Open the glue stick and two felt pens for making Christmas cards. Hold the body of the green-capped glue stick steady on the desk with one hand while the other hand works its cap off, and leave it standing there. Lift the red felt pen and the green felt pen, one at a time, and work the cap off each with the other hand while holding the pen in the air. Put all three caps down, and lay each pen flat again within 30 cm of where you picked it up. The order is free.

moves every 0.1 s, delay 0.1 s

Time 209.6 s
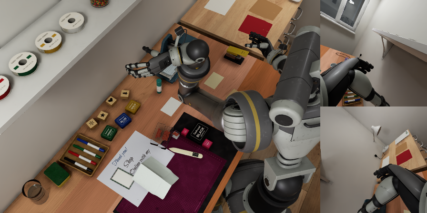C557 R593737486409500542540522589081t513490603i518589604m503590605r489590602l476588586e657796414 L479694423418528550552500586080t513510603i518411604m503411605r489410602l476412586e528761434

hold
Rm500499500
Ri498500500m500484499r500491501l500498501
Ri496500500m500463488r500464495l502480506
Ri496500500m501454468r502447472l505455497
Rm502466464r502458456l506449473
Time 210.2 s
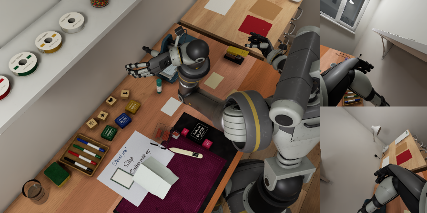C557 R593737486409500542541522589068t513490603i514589604m504551591r490551595l479564591e657796414 L479694423418528550552500586080t513510603i518411604m503411605r489410602l476412586e528761434

Rm501486474r502482464l503470461
Rl502491469
Rm500499494l500500489
Rr500500496l500500496
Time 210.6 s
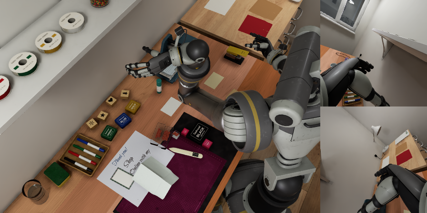C557 R593737486409500542541522589060t513489603i513588604m505537565r491533559l482532552e657796414 L479694423418528550552500586080t513510603i518411604m503411605r489410602l476412586e528761434

Rr500500498l500500498
Rr500500498 L497503502499500500500
L493507505497501499500e498508493
L489512508496502499500e495512488
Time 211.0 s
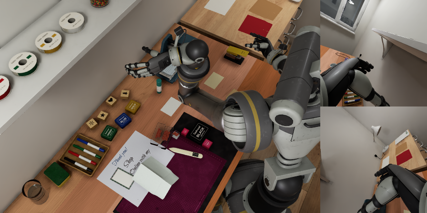C557 R593737486409500542541522589060t513489603i513588604m505536563r492533556l482532550e657796414 L478696424418530550552501585080t513510603i518411604m503411605r489410602l476412586e528762433

L485517510494502498500e494516483
L481523512493502497500e494520478
L478529513492503497500e493523472
L475536512490504496500e492525466
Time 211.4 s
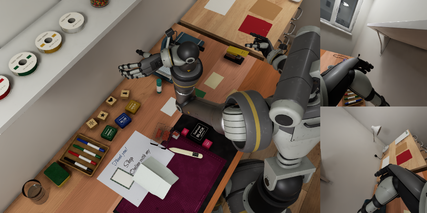C557 R593737486409500542540522589060t513489603i513588604m505536563r492533556l482532550e657796414 L471705429421537549555508583080t513510603i518411604m503411605r489410602l476412586e525771423

L472543510490504494500e491525461
L470548506490504493500e491523456
L469553501490504492500e491522452
L468557496490503491500e491519448
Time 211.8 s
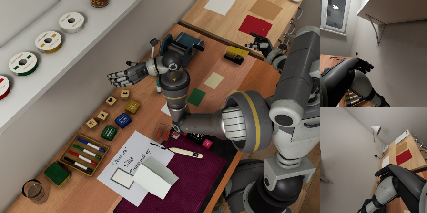C557 R593737486409500542540522589060t513489603i513588604m505536563r492533556l482532550e657796414 L460723432428550547561514578080t513510603i518411604m503411605r489410602l476412586e522779410

L469560489491502489500e491515445
L470561482492502488500e492510443
L472559475493501488500e492505442
L474556469493499488500e492501443
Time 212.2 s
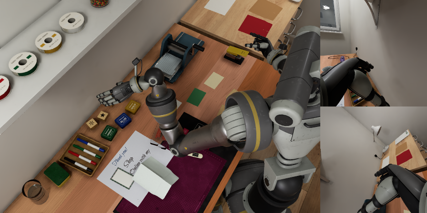C557 R593737486409500542540522589060t513489603i513588604m505536563r492533556l482532550e657796414 L445753425440569541566513574080t513510603i518411604m503411605r489410602l476412586e518786381

L477551464494498488500e492496446
L479545462495497489500e493492449
L481538460496496490500e493488453
L484532460497495490500e493485457
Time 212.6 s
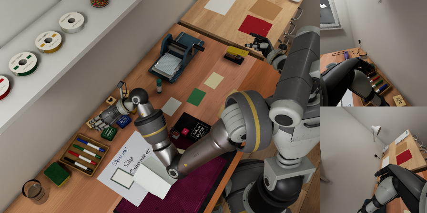C557 R593737486409500542540522589060t513489603i513588604m505536563r492533556l482532550e657796414 L437771410450579534565508576080t513510603i518411604m503411605r489410602l476412586e516784363

L487527462498495491500e494484462
L489521466499495492500e494484468
L491516470499495494500e495485474
L492511474499495495500e495486479
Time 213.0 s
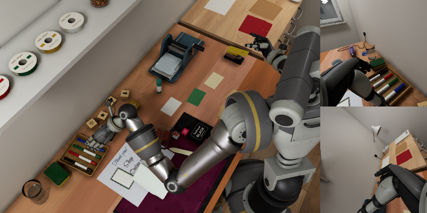C557 R593737486409500542540522589060t513489603i513588604m505536563r492533556l482532550e657796414 L432782394458586529559502580080t513510603i518411604m503411605r489410602l476412586e513777347

L494507479499496496500e496488484
L496505485499497497500e497491488
L498503491e499495493
L499501497500500499500e500498497
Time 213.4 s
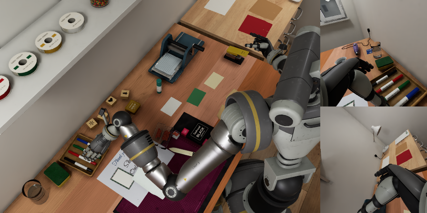C557 R593737486409500542541522589060t513489603i513588604m505536563r492533556l482532550e657796414 L430785386461589525555500584080t513510603i518411604m503411605r489410602l476412586e511772339

Le500499499
L500500500
hold
Rt500501500i499499500 Lt500499500i500501500m500501500r500501500
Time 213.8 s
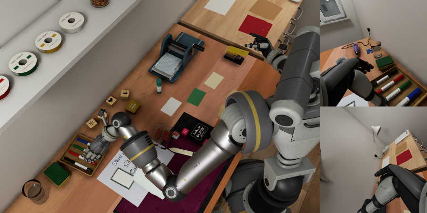C557 R593737486409500542541522589060t513489603i513588604m505536563r492533556l482532550e657796414 L430786386462589526555500583080t513510603i518411604m503411605r489410602l476412586e511772339

Rt500504501i499496501 L496505501499498498500t500496501i500504501m500504500r500504500l500503502
Rt500507501i500493501 L490512501498496496500t500493501i500507501m500507500r500508500l500505503
Rt500509501i500492500 L484519502496494494500t500491501i500509501m500510500r500510500l500508504
Rt500510500i500493499 L481523503495492492500t500490500i500510500m500511500r500510500l500508504
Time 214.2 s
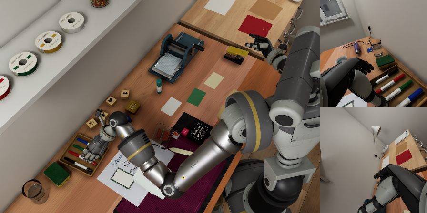C557 R593737486409500542541522589048t513497604i513578607m505536563r492533556l482532550e657796414 L426790386465591521551500586072t513503605i518419606m503418605r490418602l476417589e508771343

Rt500511500i500495498 L482521503496493493500t500489500i500510500m500511500r500510500l500509503
Rt500511500i500495499 L487516502497495495500t500489500i500510500m500511500r500510500l500510502
Rt500511500i500493500 L493509500498497497500t500489500i500510500m500511500r500511500l500510501
Rt500511500i500490500 L497503500t500489500i500511500m500511500r500511500l500508499
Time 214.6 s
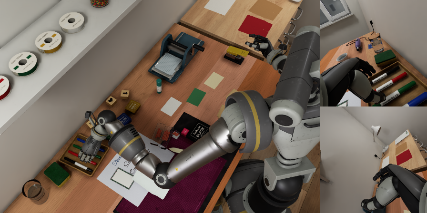C557 R593737486409500542541522589033t513508605i513571605m505536563r492533556l482532550e657796414 L421797387471595514544500590048t513491605i518430606m503430605r490429602l477430593e503769349

Rt500509500i500490500 Lt500489500i500511500m500511500r500511500
Rt500506499i500491499m500500499r500501499l500501499 L500500500500500500500t500490500i500511500m500510500r500511500l500505499
Rt500497500i499500500l500501500 Lt500491500i500506500m500505500r500505500l500504500
Rt500499500i500499500 Lt500496500i500505500m500505500r500505500l500505500
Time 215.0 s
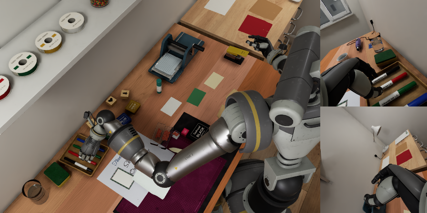C557 R593737486409500542541522589018t513518604i513560605m505536562r492534555l482533550e657796414 L420798387472595513543500590020t513477605i518445606m503444605r490444602l477439592e502769350

Rt500506499i501493499 Lt500499499i500503499m500501499l500505500
Rt502527492i504474491m500500498r500500498l501500498 Lt501485495i500510497m500506498l500505500
Rt500500501i499500500m500500501r500500501l501499500 Lt500499500i500501500m500501500l500501500
Rt499493502r500500501 L498504500498500497500t501489497i500505499m500503500l500502500
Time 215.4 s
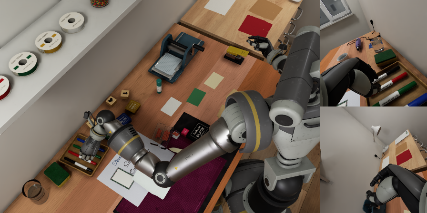C557 R593737486409500542541522589000t514531601i515546601m505536561r492534554l482533549e657796414 L420798387472595513543500590005t513468602i518452604m503449604r490447602l477444592e502769350

Rl500500501 L495510499496500493500t499506502i500496501m500498501
Ri499505501 L492517499493501489500
L492522499491501486500
L493524498493501488500
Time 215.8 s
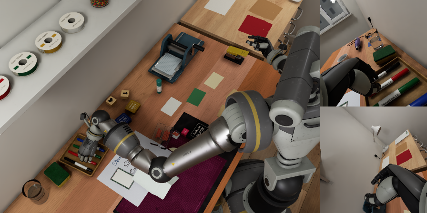C557 R593737486409500542541522589016t512519605i513559605m505536563r492534556l482533550e657796414 L418805386487599504544502590013t512473604i518448605m503447605r490447602l477445592e498765356

L495525498495501492500e492494514
L497521499
L498513500
L500508500
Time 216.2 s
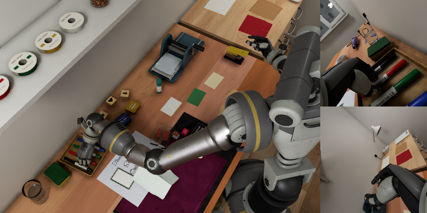C557 R593737486409500542541522589016t512519605i513559605m505536563r492534556l482533550e657796414 L417813385494600500545503589014t512474604i518448605m503447605r490447602l477445592e496764361

L500503500500500500500
hold
Lt501501500
Lt501499500m500501500r500501500l500501500
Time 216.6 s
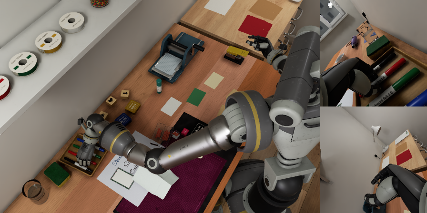C557 R593737486409500542540522589016t512519605i513559605m505536563r492534556l482533550e657796414 L417814385494600500545503589014t512474604i518448605m503447605r490447602l477445592e496764361

Lt501496500i500504500m500504500r500505500l500505500
L501503500m500505500r500505500
Lt501495500i500504500m500505500r500505500l500505500
L500504499t501500500i500499500m500505500r500506500l500505500
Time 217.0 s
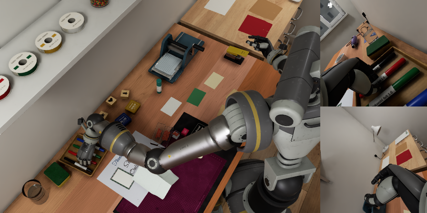C557 R593737486409500542541522589016t512519605i513559605m505536563r492534556l482533550e657796414 L417814386494600500545503589010t512473605i518450605m503450605r489451602l477450592e496764361

Lt501489496i500506498m500502498r500502499
Lt503475489i499513495m500505497r500504498
Lt505464481i499518492m501508496r501505498
Lm501508496r501504498
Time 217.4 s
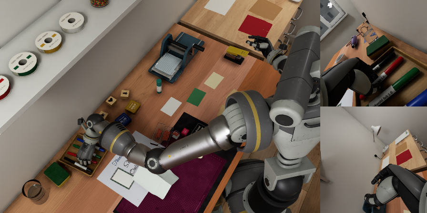C557 R593737486409500542541522589016t512519605i513559605m505536563r492534556l482533550e657796414 L417814386494600500546503589006t513471604i518451605m503452605r489453602l477454592e496764361

Lt504467482i498519491m500509496r501505498
R494502498501497499500e509499506 L501495499501499501500
R486504495503494497500e519496513 L502485499502500503500r500504498
R480506492504490496500e527492520 L505477498505500508500
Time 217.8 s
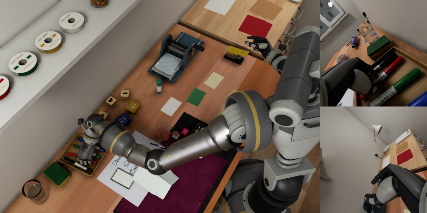C557 R590738485407501538537520591016t512519605i513559605m505536563r492534556l482533550e661796416 L417811385492600501545502589006t514470604i519451605m502452605r489454602l477454592e496765359

R476507489505488495500e526490522 L509476497508501512500
R472510488506486494500e518492518 L514480499509504513500
R470510488506486493500e510493515 L519482503509508513500
R471510488506485493500 L524486508508513510500
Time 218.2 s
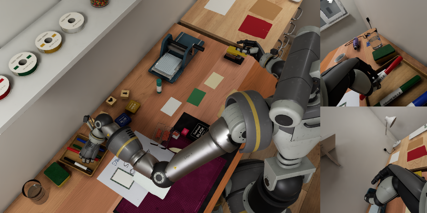C557 R578742480402507520520509597016t512519605i513559605m505536563r492534556l482533550e668792424 L422802386475596515550500587006t514470604i519451605m502452605r489454602l477454592e504769346

R471509487506485494500 L527490512506516507500
R470510488505485494500 L527494514505517505500
R470509488506486493500 L527495515505518505500e521505477
R470509488506486493500 L527495516505518505500e520502477
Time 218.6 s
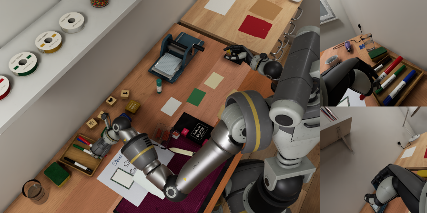C557 R567746474401514502502501600016t512519605i513559605m505536563r492534556l482533550e669790429 L432798391471592528567499574006t514470604i519451605m502452605r489454602l477454592e512772338

R470509488506485494500 L528495516505518504500t502467482i498520491
R470509488506485494500 L527495516504518504500
R470510488506486493500e493484526 L527496515504518504500
R469509488506486493500 L527496516505518505500
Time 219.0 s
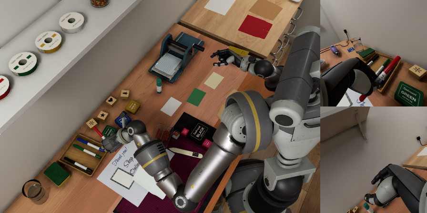C557 R554750468405524483480493598016t512519605i513559605m505536563r492534556l482533550e667785438 L444796398474587541585500553006t513469604i515450606m502452605r489454601l477454592e520773330

R470509488506485494500 L527495515505518505500
R470509487505485494500 L527495515504518504500t501469483i501522490m502509495e513493482
R470509488505486493500 L526495516504518504500
R469509488506486493500 L526496516505518504500
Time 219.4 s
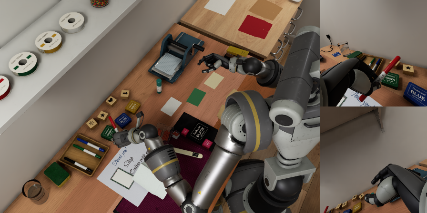C557 R540755462414537463457487589016t512519605i513559605m505536563r492534556l482533550e659775452 L457793406482582554596504526006t513470604i519450606m503452605r489453602l477454592e529771321

R469508487506486494500 L527495516505518505500
R469509487506486494500e477471522 L527495515504518505500
R469509487506486493500 L527495516504519504500
R468509487506485493500 L526495516505519504500e500484486
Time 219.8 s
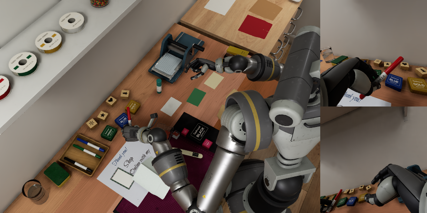C557 R527759456428548451438485577016t512519605i513559605m505536563r492534556l482533550e649763461 L469791413492577563599510500006t513470604i519450606m504451605r489453602l477454592e532768315

R468509487506485493500 L526495516505518504500
R469509487506486494500 L526496516504518505500
R469509487506486494500e464462509 L526495516504518505500
R470509487505486494500e463458506 L526495516505518504500
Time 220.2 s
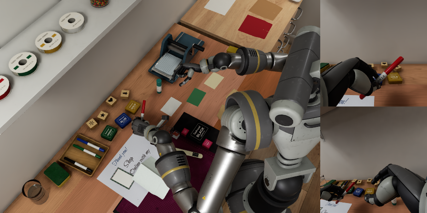C557 R513764450444559441421485560016t512519605i513559605m505536563r492534556l482533550e635748466 L481788420504573568595518474006t513470604i519450606m504451605r489453602l477454592e531762311

R473507489505488494500e464467499 L525495515505517504500
R478506491505490495500e469485492 L520496512503514503500
R483505492504492496500e476497490 L515497510502510502500
R489503495e485501493 L509498506502506501500
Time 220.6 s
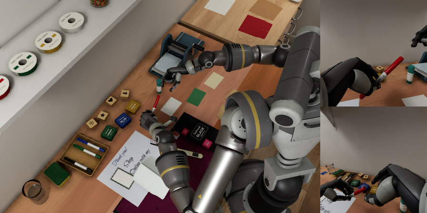C557 R505766446457566438413487547016t512519605i513559605m505536563r492534556l482533550e624739465 L490787425515570570587524458006t513470604i519450606m504451605r489453602l477454592e527757310

R496501498500498499500e494501497
hold
R500500500500500500500
hold
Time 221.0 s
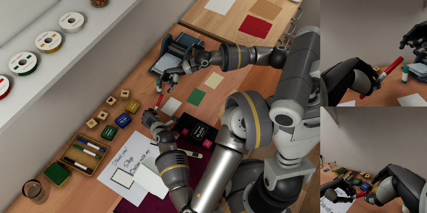C557 R503767445460567438411489544016t512519605i513559605m505536563r492534556l482533550e620739463 L491786426517569570586525455006t513470604i519450606m504451605r489453602l477454592e526756310

hold
R498505496 L499501499502500499500
R495511491 L498502497504500498500
R492515487 L498502497503500498500
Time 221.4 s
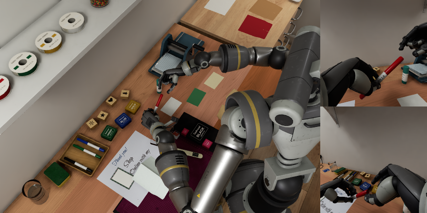C557 R502769443460567438411489544016t512519605i513559605m505536563r492534556l482533550e619741462 L491787426517567572586525456006t513470604i519450606m504451605r489453602l477454592e527756309

R491515486
R492513488 Lt500469483i497522489r501505498
R494510491
R497505495
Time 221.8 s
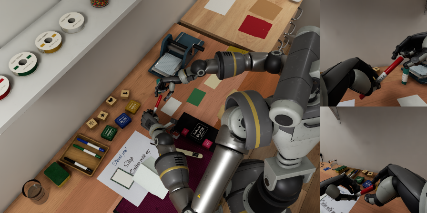C557 R499775438460567438411489544016t512519605i513559605m505536563r492534556l482533550e615743459 L491787425518566573586525456006t512470604i518450606m504451605r489453602l477454592e527755309

R499502498
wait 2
Rt500502500i500499500
Rt500505500i500496500
Rt500506500i500496500
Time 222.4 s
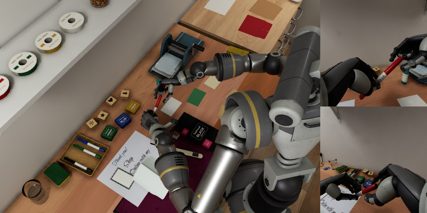C557 R498775438460567438411488545014t512521605i513558605m505536563r492534556l482533550e615744459 L491787425518566573586525456006t512470604i518450606m504451605r489453602l477454592e527755309

R500500500t500505500i500495500
Rt500504500i500495500
Rt500505500i500495500
Rt500505500i500495500
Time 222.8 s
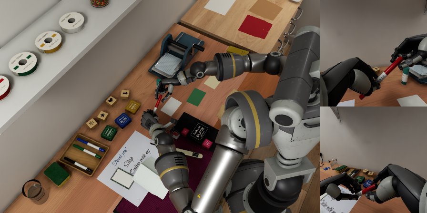C557 R498775438460567438411488545006t512526605i513553605m505536563r492534556l482533550e615744459 L491787425518566573586525456006t512470604i518450605m504451605r489453602l477454592e527755309

Rt500505500i501495500
Rt500502499i500497499
Rt501513495i502487495m500500498r500500498l500500499
Rt503523490i504478490m500500497l500500498
Rt503527487i505474487r500500497l501500498
Rm500500497l501500498
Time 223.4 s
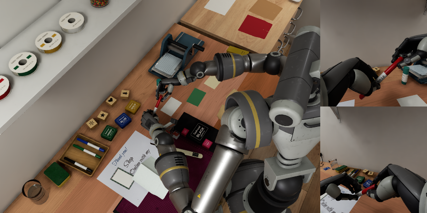C557 R498775438460567438411488545000t513530604i513550605m505536561r492534554l482533549e615744459 L491787425518566573586525456006t512470604i518451605m504451605r489453602l477454592e527755309

Ri505474486r500500498l501500498
Rm500500497r500500498l500500498
Rr500500498l500500498
hold
Rt504526488m500500497r500500498l500500498
hold
